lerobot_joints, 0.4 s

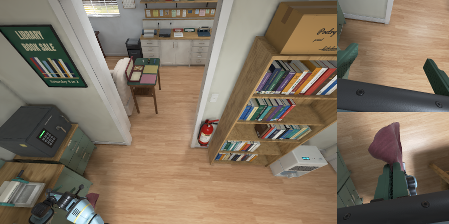R joints 150 4 -89 63 -75 107 -119, 563 -14 231, 7 -11 -99, 0 -99 11, 3. L joints 91 14 -17 107 22 -106 17, 658 204 188, 76 -10 -64, -14 -99 -1, 108. Torso joints 281. Base. Camera 430 -649 1430, 64 4 -77, 3 -100 -2
{"right_j1.pos": 149.8, "right_j2.pos": 3.5, "right_j3.pos": -88.9, "right_j4.pos": 63.5, "right_j5.pos": -75.3, "right_j6.pos": 106.5, "right_j7.pos": -119.2, "right_grip.pos": 3, "left_j1.pos": 91.2, "left_j2.pos": 14.2, "left_j3.pos": -16.7, "left_j4.pos": 106.9, "left_j5.pos": 22.2, "left_j6.pos": -106.3, "left_j7.pos": 17.2, "left_grip.pos": 98, "t1.pos": 280.5, "forward.pos": 0.0, "left.pos": 0.0, "turn_left.pos": 0.0}

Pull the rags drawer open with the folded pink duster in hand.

{"right_j1.pos": 149.8, "right_j2.pos": 3.6, "right_j3.pos": -88.9, "right_j4.pos": 63.5, "right_j5.pos": -75.3, "right_j6.pos": 106.5, "right_j7.pos": -119.2, "right_grip.pos": 0, "left_j1.pos": 91.3, "left_j2.pos": 14.2, "left_j3.pos": -16.8, "left_j4.pos": 106.9, "left_j5.pos": 22.1, "left_j6.pos": -106.3, "left_j7.pos": 17.3, "left_grip.pos": 98, "t1.pos": 280.5, "forward.pos": 111.3, "left.pos": 1.0, "turn_left.pos": 0.2}
